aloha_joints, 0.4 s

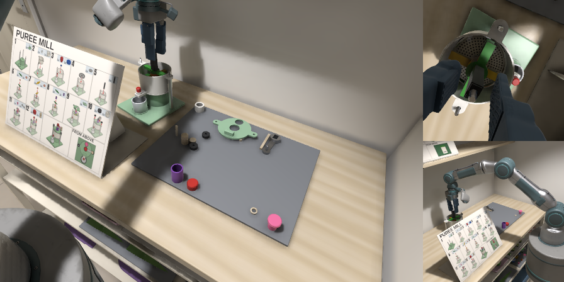R joints -20 47 64 1 72 -77, 666 238 197, -6 -1 -100, -99 -11 6, 37. Torso joints 234. Base. Camera 113 -322 546, 64 36 -68, 54 -84 6
[-0.353, 0.827, 1.113, 0.014, 1.257, -1.336, 0.41, 0.234, 0.000, 0.000, 0.000]

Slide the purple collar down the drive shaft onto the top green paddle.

[-0.316, 0.679, 1.294, 0.013, 1.224, -1.334, 0.44, 0.234, 0.000, 0.000, 0.000]
